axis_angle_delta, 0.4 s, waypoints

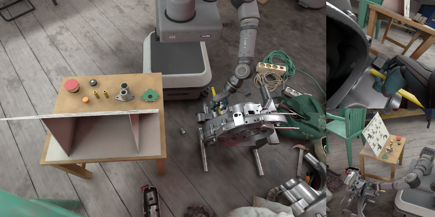R 468 168 300, 41 9 -91, 9 -99 -6, 1, tips 16 29 90, 16 46 91, 6 38 52. Base. Camera 881 -108 1099, -48 1 -88, 4 100 -1

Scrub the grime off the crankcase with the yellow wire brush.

position: -1.3 0.1 -0.2; rotation: -0.34 0.60 0.72 0.7; gripper: 0.0; thumb: 0.3 2.4 -1.7; index: 0.5 -2.1 -1.8; middle: 0.0 0.0 0.0
base: 0.1 0.0 0.0
